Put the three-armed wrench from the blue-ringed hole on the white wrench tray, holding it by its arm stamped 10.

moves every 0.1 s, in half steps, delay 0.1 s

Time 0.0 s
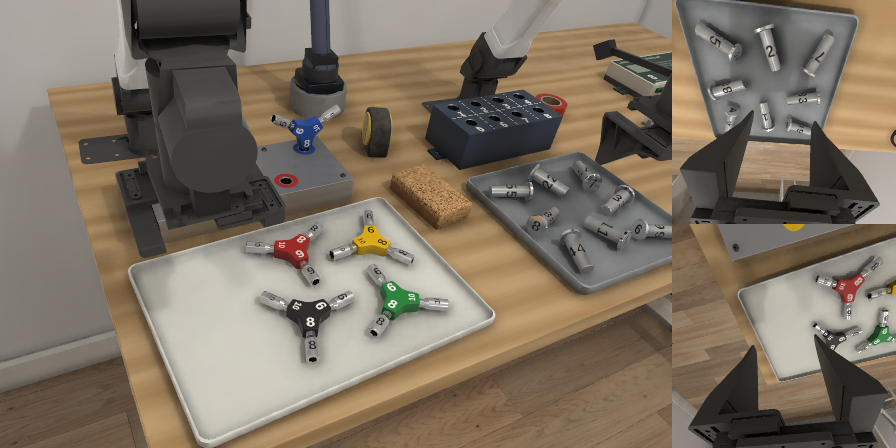C539 R473597362499600503593500536075 L610599418499600502593500537075

hold
R509496506498496502500
R524488514495490505496
R541480530490482510500
R559472547483474513497
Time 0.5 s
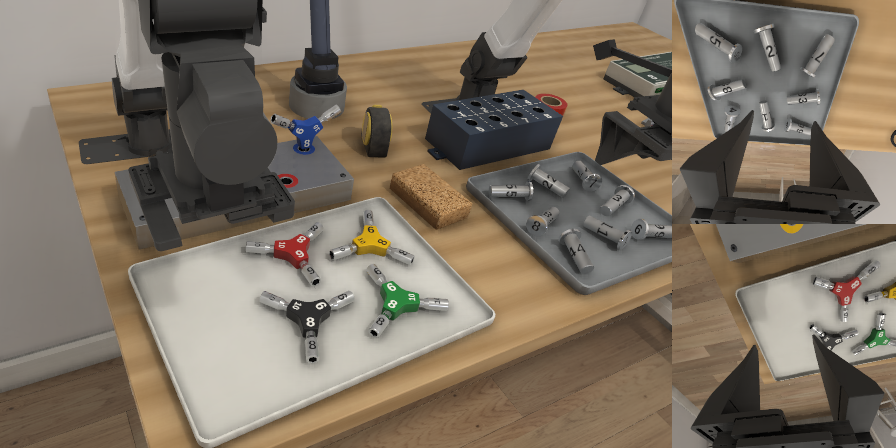C539 R477595365495600500591504542071 L610599418499600502593500537075

R565468558479470513500
R562466564478470512500
R556470565478470510500
R551472570478468510496
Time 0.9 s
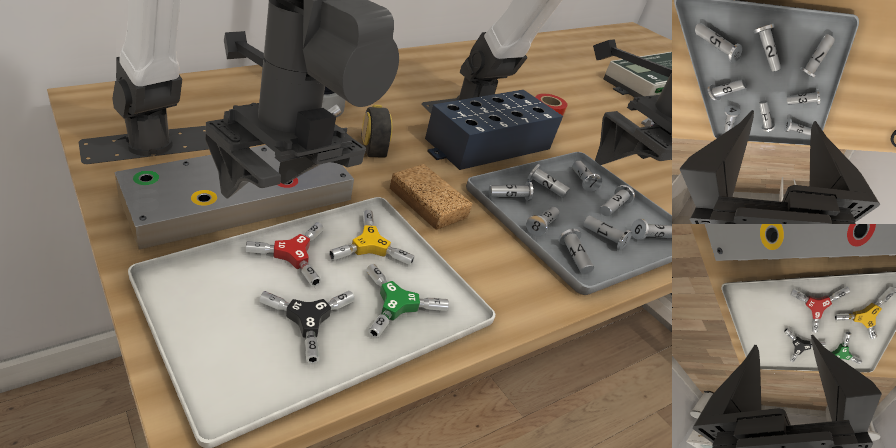C539 R489589377489598484579518558068 L610599418499600502593500537075

R546476573476468508500
R542478574475468506500
R538480574475470502500
R534480573475468502496
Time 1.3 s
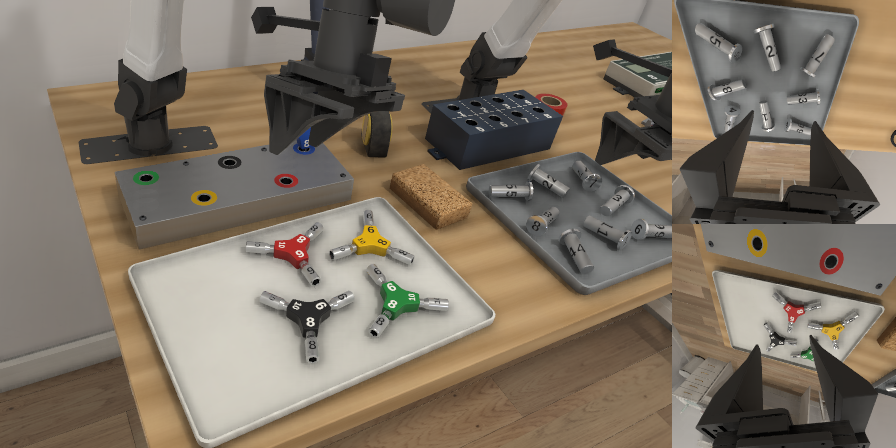C539 R498585391491594466564532570064 L610599418499600502593500537075

R528482574476468500500
R522486573474468497497
R516490572475468493500
R512494571477468492500
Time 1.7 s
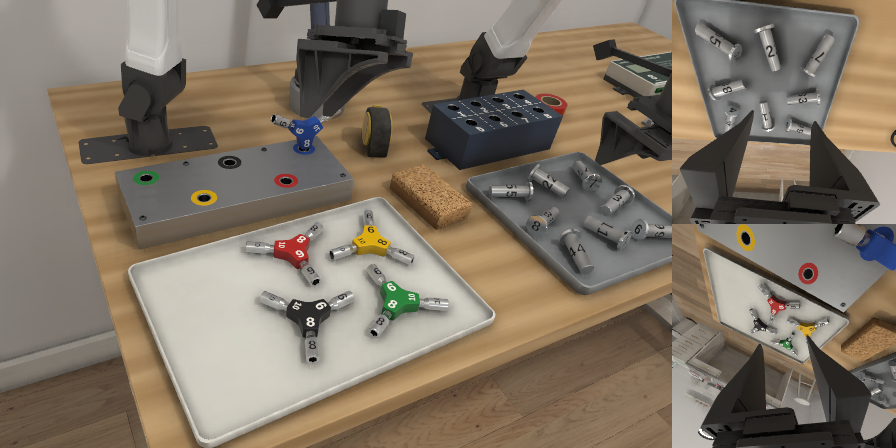C539 R503583405502587450548543577057 L610599418499600502593500537075

R508496570477468490500
R507498566477468490496
R503502565478468488500
R501504565480468486500
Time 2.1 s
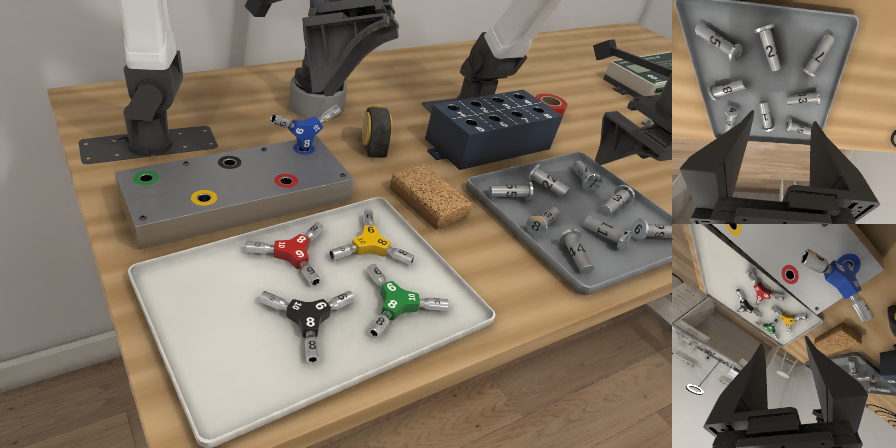C539 R505583419520578440534552579053 L610599418499600502593500537075

R495508562482468485500
R494510558483468483496
R492516555485468483500
R491520553485468481500
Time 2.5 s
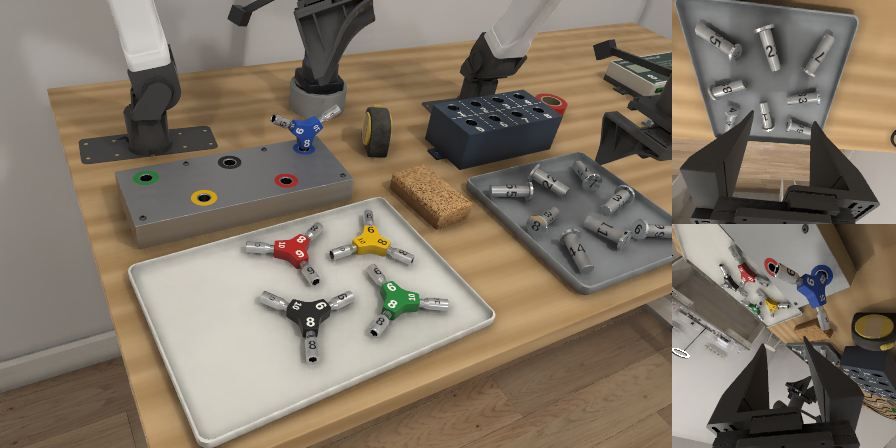C539 R504584429540568439523557579049 L610599418499600502593500537075

R490526547487468481500
R488532543487468479495
R492536531489472482500
R499538518491476484500
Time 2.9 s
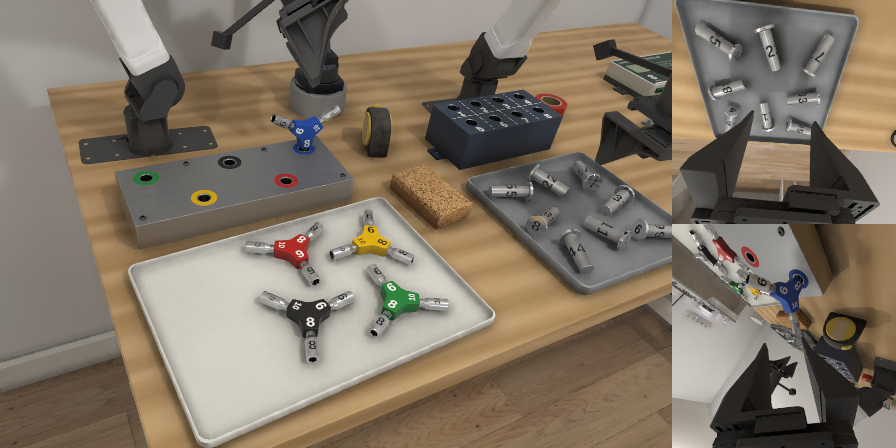C539 R503591439563556445513562578044 L610599418499600502593500537075

R505530505494484491500
R509522495497492493500
R509510494497496495500
R503506494498498498497
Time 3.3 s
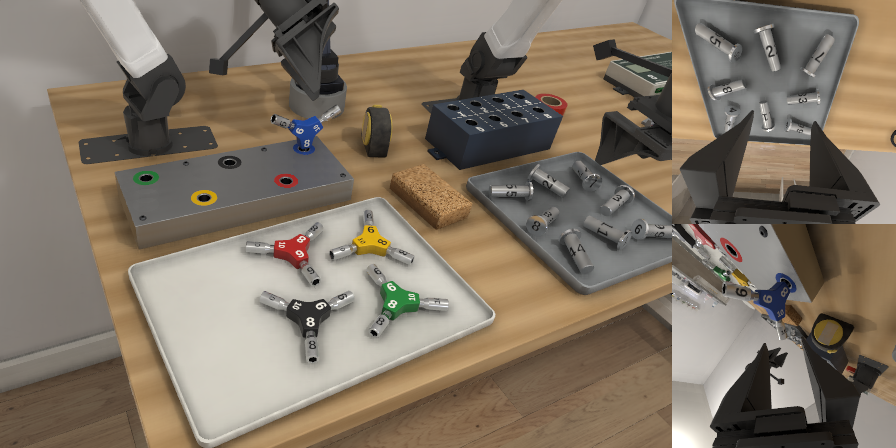C539 R504595440569551449511563577044 L610599418499600502593500537075

hold
hold
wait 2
R506508489502500500500
R513514482502498498500
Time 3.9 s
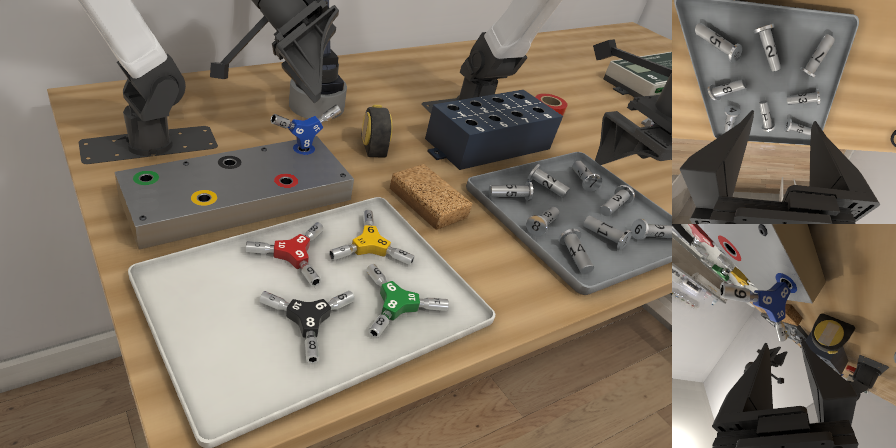C539 R504596439570551449510563577041 L610599418499600502593500537075

R520516477502498498500
R522516480502498498495
R521514483
R517514487500500500494
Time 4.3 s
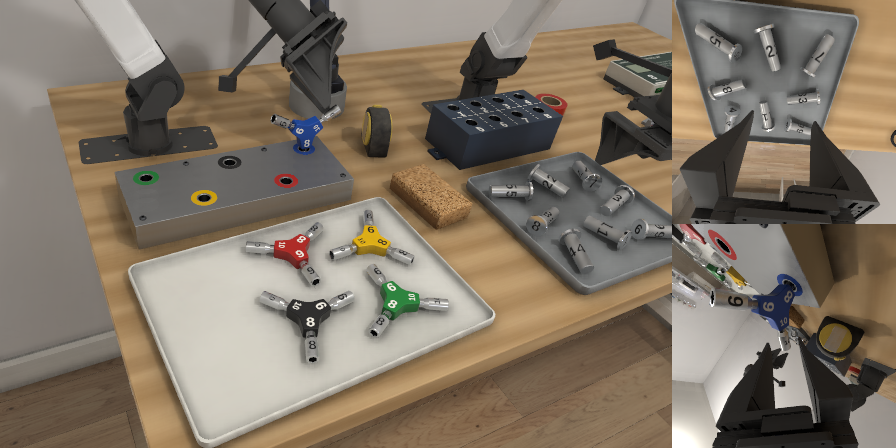C539 R508599435571551451510561578036 L610599418499600502593500537075

R512510492
R507508495
R505506497
hold
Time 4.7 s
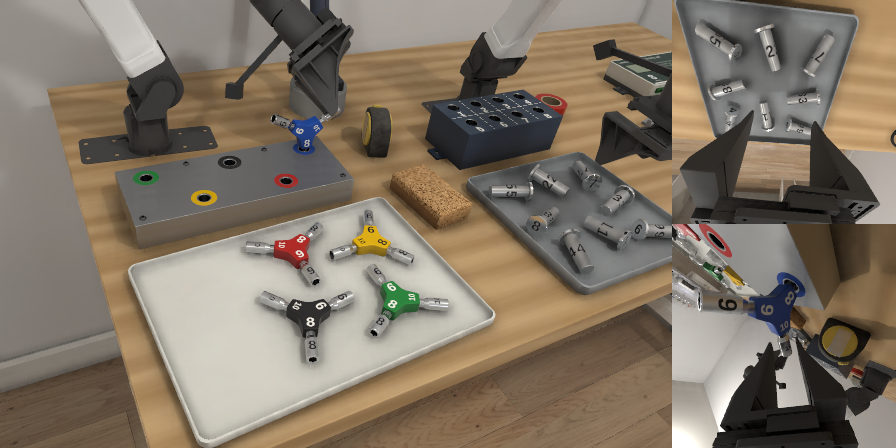C539 R510600434571551451511561578030 L610599418499600502593500537075

hold
R500502500500498502470
hold
hold
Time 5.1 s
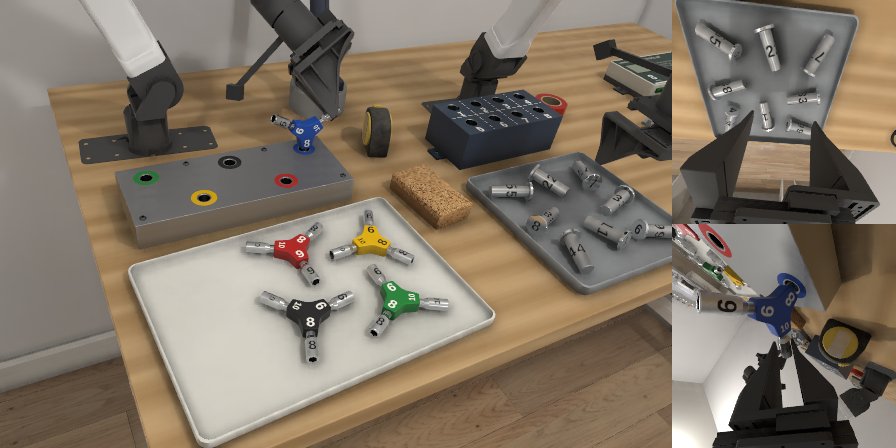C539 R510600434571551451510561578013 L610599418499600502593500537075

R498500498500500500500
hold
R498494498
R498486498
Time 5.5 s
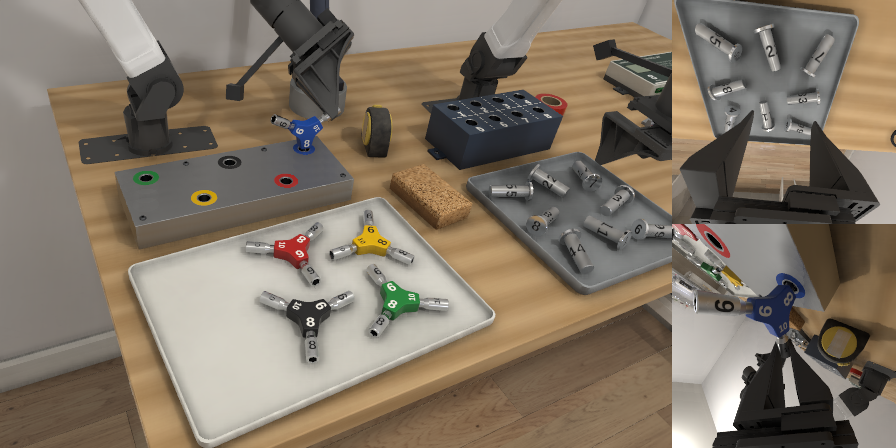C539 R510600434571551451510561579013 L610599418499600502593500537075

R498474498
R498464498
R499458496
R499456496
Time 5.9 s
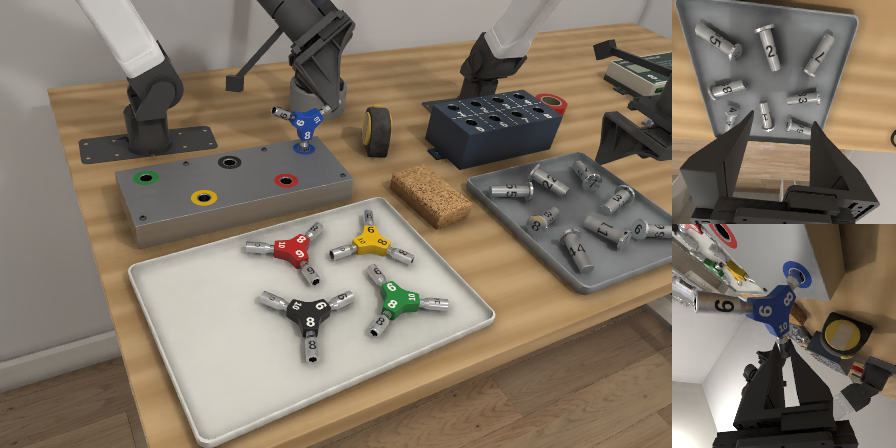C539 R510596434571551452509561579013 L610599418499600502593500537075

R500452498
R499452496
R500464498
hold
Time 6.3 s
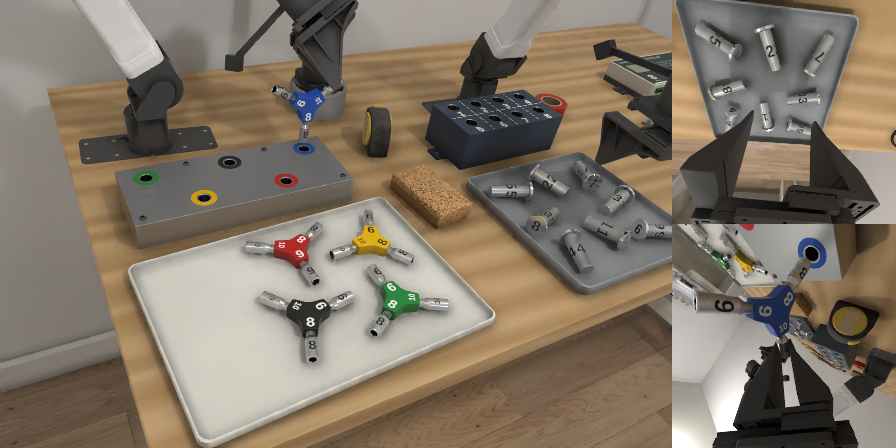C539 R510589434570552452509561579013 L610599418499600502593500537075

hold
hold
R513484486503506505500
R521480473508510512500
R528480458515516519500
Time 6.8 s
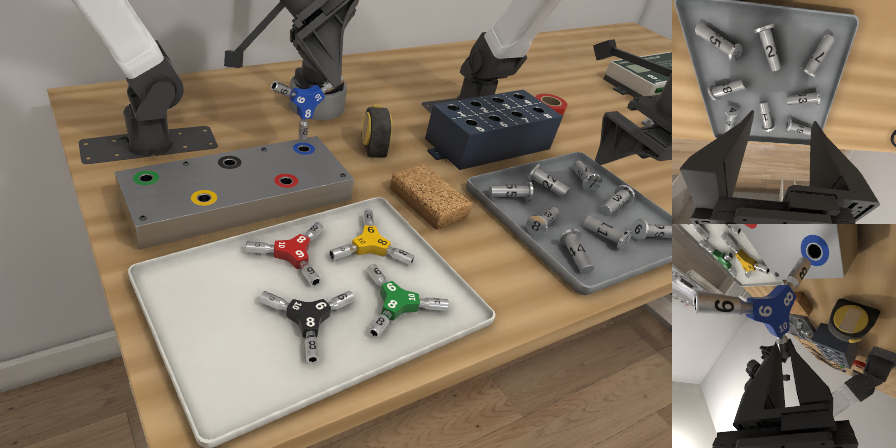C539 R510588433569554451508561579013 L610599418499600502593500537075

R526488448518518524500
R523494439522518526500
R519500436524518525500
R516504434527520521500
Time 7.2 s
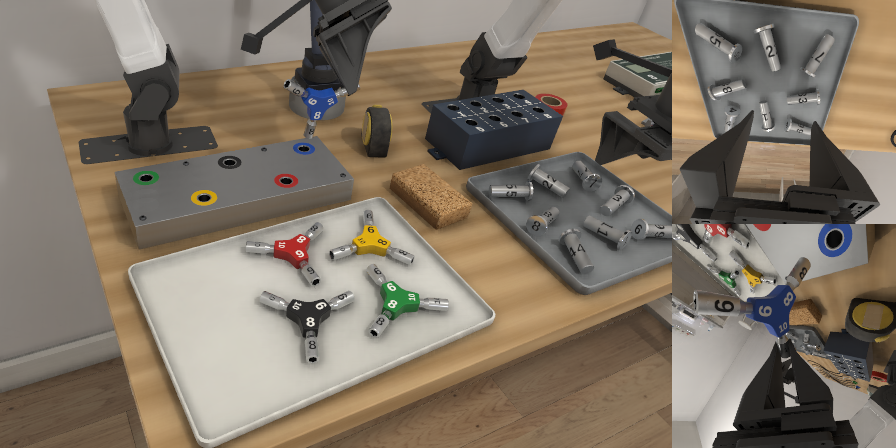C539 R515587424553570453508551585013 L610599418499600502593500537075

R513508429529522519500
R507510428530520515500
R505510428530520511500
R498510429531522510500
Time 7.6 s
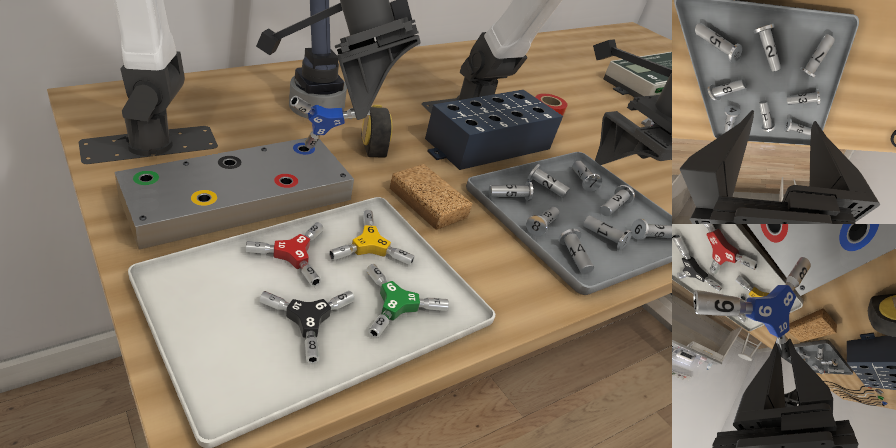C539 R517590410535587464516532593013 L610599418499600502593500537075

R494512428531522508500
R491514425532522504500
R487514425534522502500
R483514426533524500500
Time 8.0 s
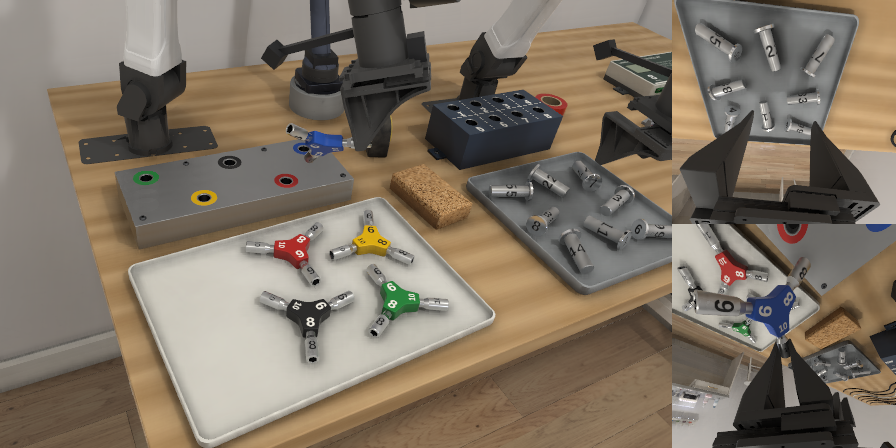C539 R516593396526594481529512595013 L610599418499600502593500537075

R478516429533524498500
R472518430534524494500
R472518430532526491500
R467518431530526489500
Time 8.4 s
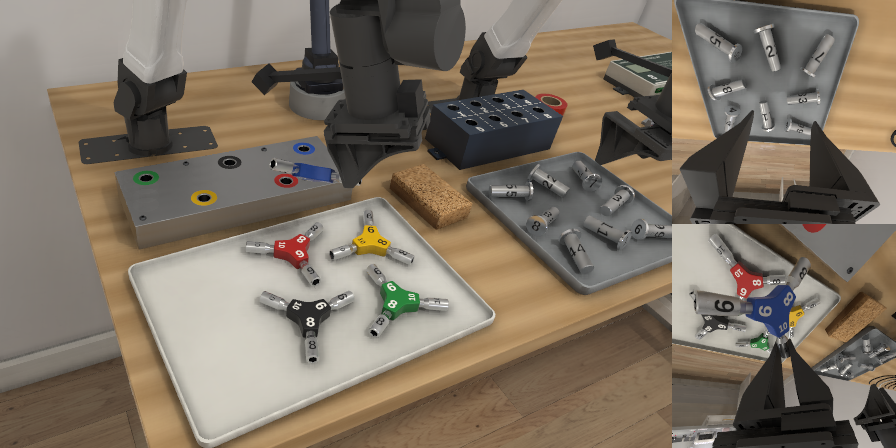C539 R512597383527596499544489589013 L610599418499600502593500537075

R467516435530526489500
R462516438531526487500
R462518438529526485500
R456520439527528483500
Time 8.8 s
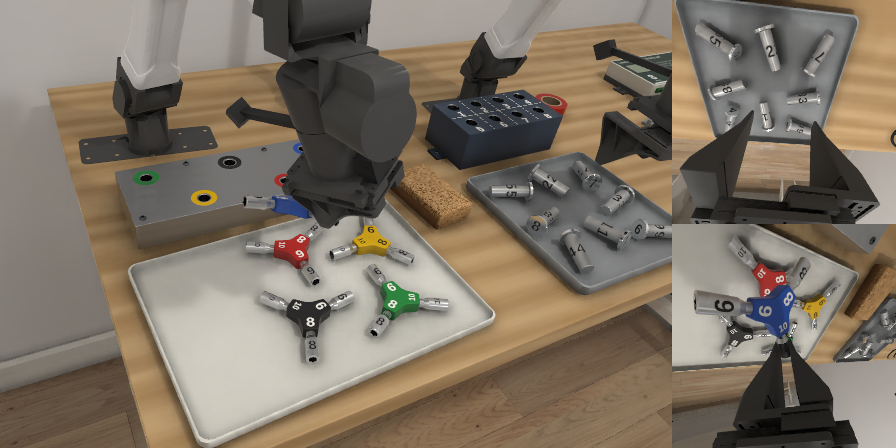C539 R507601371533594511556471578013 L610599418499600502593500537075

R453522443527528483500
R449524446526528480500
R446526448524528478500
R449526456522526480500
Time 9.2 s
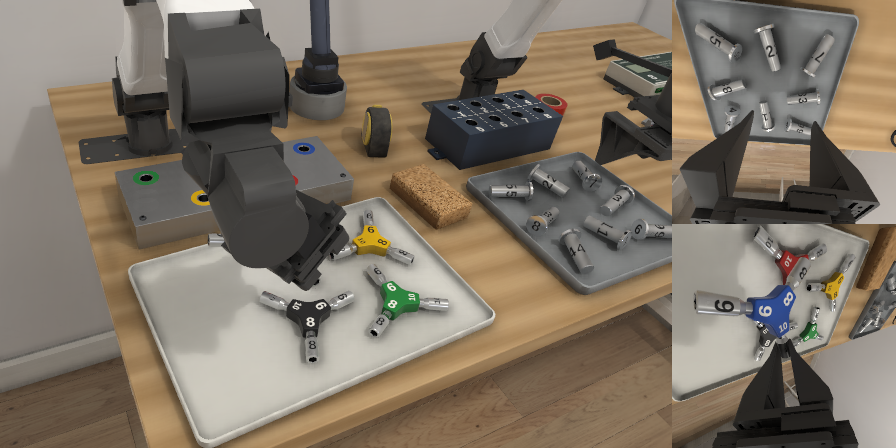C539 R498606360546586519564452560013 L610599418499600502593500537075

R457528466519522483500
R467530480517518487500
R477532492514514490500
R486530500509508494500
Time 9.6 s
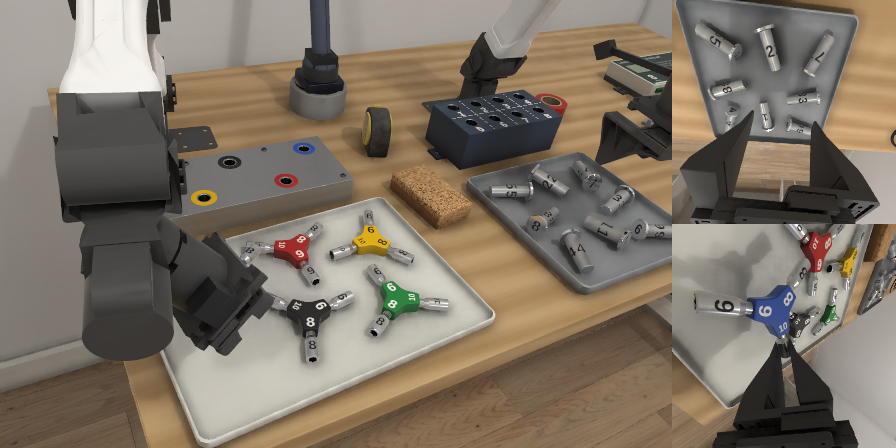C539 R489613352558578521566439544013 L610599418499600502593500537075

R495530503
R501526504505502497500
R503522505
R503516507
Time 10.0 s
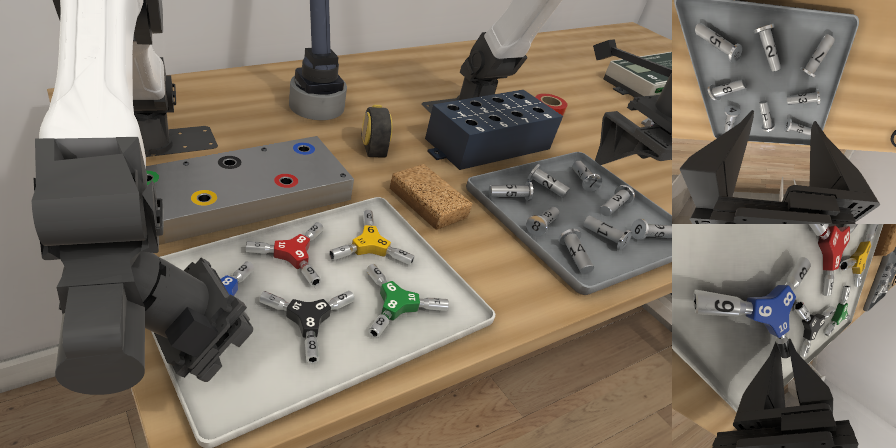C539 R487620351561577521566437540013 L610599418499600502593500537075

R503512507
R501512504
hold
hold
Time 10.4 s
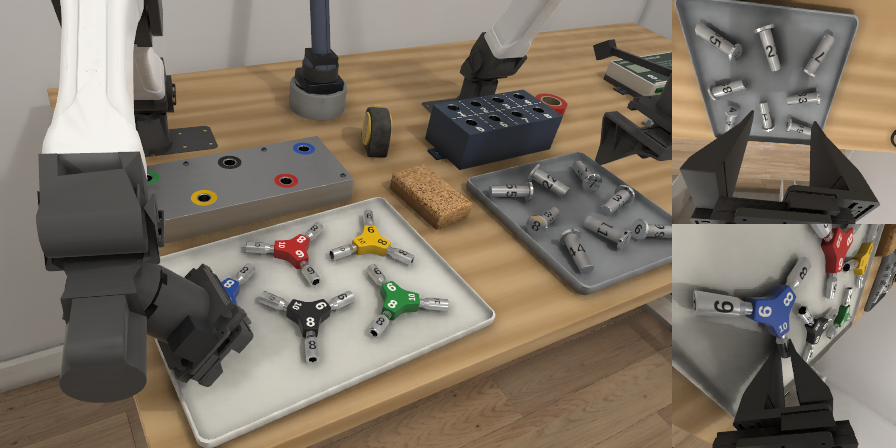C539 R487621352561576522566436539013 L610599418499600502593500537075

R502504502500500500510
R504500503500500500514
R496504499498500502500
R494502497
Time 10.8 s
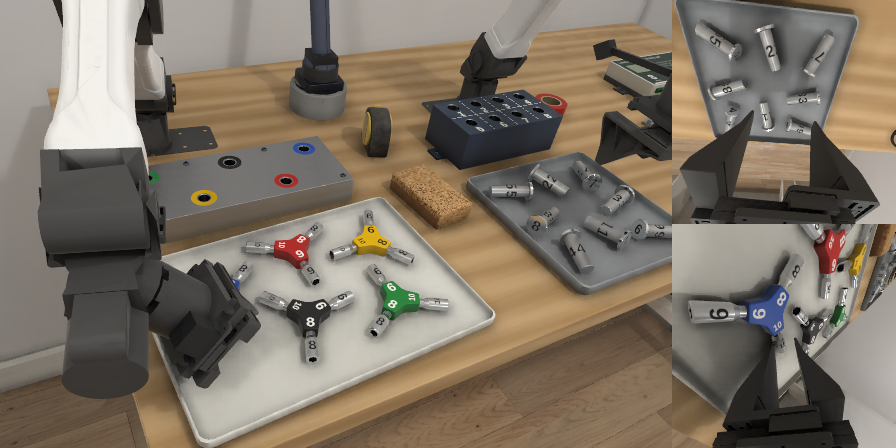C539 R488619353562575522565434538027 L610599418499600502593500537075

R494494497
R489484494498498502505
R479462490
R470444485496500501513
R469424480494500501500
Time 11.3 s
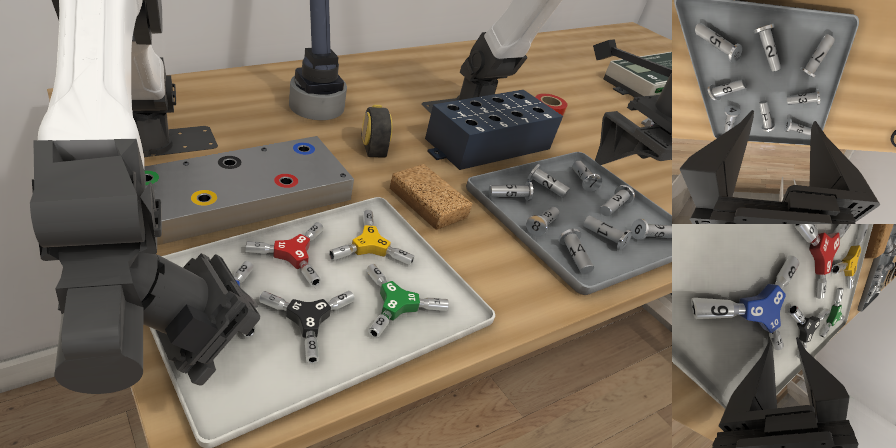C539 R485615352562575523565434538043 L610599418499600502593500537075

R476414475490500500515
R489420459480500498500
R497438449472500497500
R499462461478500498500
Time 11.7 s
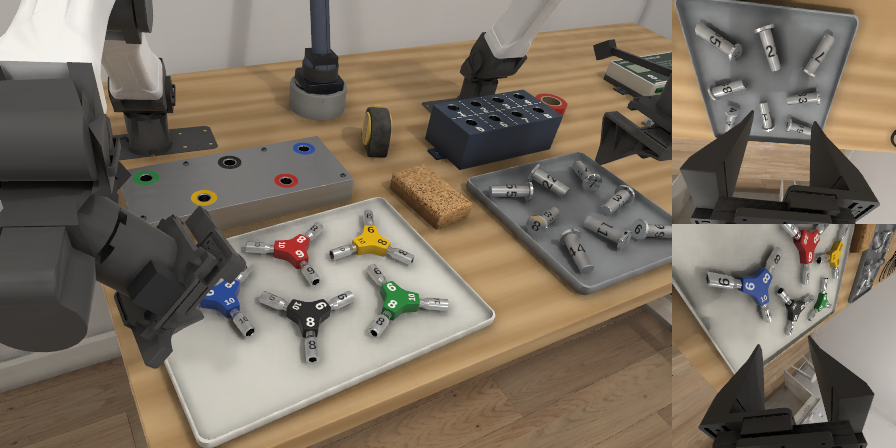C539 R482600346563576515565438544060 L610599418499600502593500537075

R499486484
hold
hold
R496500497
